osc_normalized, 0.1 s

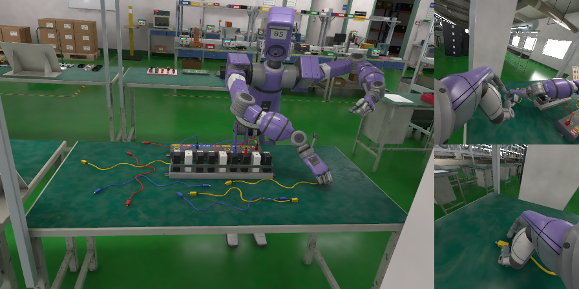R 599 150 13, -9 47 -88, 98 19 0, 11, tips 18 28 106, 18 65 108, 7 43 74, -10 40 66. L 408 306 264, 4 -77 -64, -98 10 -18, 8, tips 18 -30 107, 18 -64 108, 6 -43 74, -10 -40 66. Base. Camera 1753 -503 692, -91 13 -40, 11 99 7

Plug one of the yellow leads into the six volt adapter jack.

[-0.004, 0.007, -0.024, 0.000, 0.000, 0.000, 0.77, 0.000, 0.000, 0.000, 0.000, 0.000, 0.000, 0.000, 0.000, 0.000, 0.000, 0.000, 0.000, 0.000, 0.000, 0.000, 0.000, 0.000, 0.000, 0.82, 0.000, 0.000, 0.000, 0.000, 0.000, 0.000, 0.000, 0.000, 0.000, 0.000, 0.000, 0.000, 0.000, 0.000, 0.000]
